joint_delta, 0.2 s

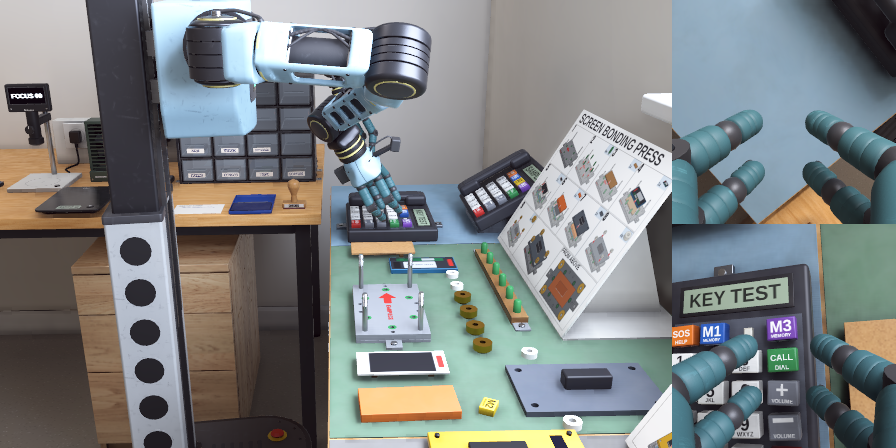R joints 90 23 -121 129 36 -75 -136, 381 -28 75, 53 11 -84, -15 -96 -22, 31, tips 19 -23 131, 19 24 131, -19 22 130, -19 -23 131. L joints 98 92 -116 132 -100 60 -97, 375 287 111, 21 -23 -95, -74 -68 0, 25, tips 19 20 131, 19 -21 131, -19 -21 131, -19 20 131. Torso joints 716. Base. Camera 110 -1344 501, 12 94 -33, 99 -13 -2

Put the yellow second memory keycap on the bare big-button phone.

R559593525582571443524500t500500500i500500500m500500500r500499500 L500500500501499500501500t500500501i500500500m500501499r500500500
